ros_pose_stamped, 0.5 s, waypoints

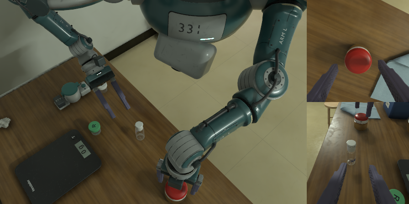R 172 -202 88, 62 55 -56, 67 -75 0, 43. L 389 -14 86, -1 -1 -100, 28 96 -1, 78. Camera 606 -47 791, -56 -6 -83, -9 100 -2
right_pose: {position: {x: 0.1721, y: -0.2020, z: 0.0883}, orientation: {x: -0.825, y: -0.315, z: -0.439, w: 0.168}}
right_gripper: {position: 0.0430}
left_pose: {position: {x: 0.3888, y: -0.0143, z: 0.0862}, orientation: {x: -0.142, y: -0.990, z: 0.003, w: 0.003}}
left_gripper: {position: 0.0785}

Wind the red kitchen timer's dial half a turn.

right_pose: {position: {x: 0.1716, y: -0.2020, z: 0.0882}, orientation: {x: -0.825, y: -0.314, z: -0.438, w: 0.169}}
left_pose: {position: {x: 0.3891, y: -0.0149, z: 0.0523}, orientation: {x: -0.141, y: -0.990, z: -0.002, w: 0.000}}
